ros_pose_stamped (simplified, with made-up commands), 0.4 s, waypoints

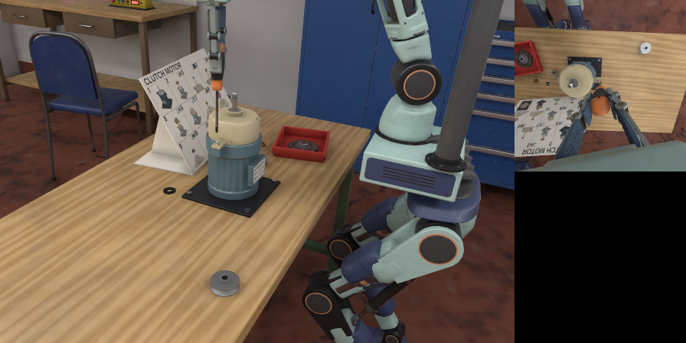R 416 303 373, -1 -1 -100, -29 96 0, 31. Base. Camera -41 1136 606, 35 -82 -46, -91 -41 4
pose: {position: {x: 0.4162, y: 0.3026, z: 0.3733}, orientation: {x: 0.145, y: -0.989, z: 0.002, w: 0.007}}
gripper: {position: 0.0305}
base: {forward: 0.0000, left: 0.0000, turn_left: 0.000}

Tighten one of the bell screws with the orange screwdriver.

pose: {position: {x: 0.4208, y: 0.2915, z: 0.3724}, orientation: {x: 0.170, y: -0.985, z: 0.004, w: 0.009}}
gripper: {position: 0.0229}
base: {forward: -0.0001, left: 0.0002, turn_left: 0.000}
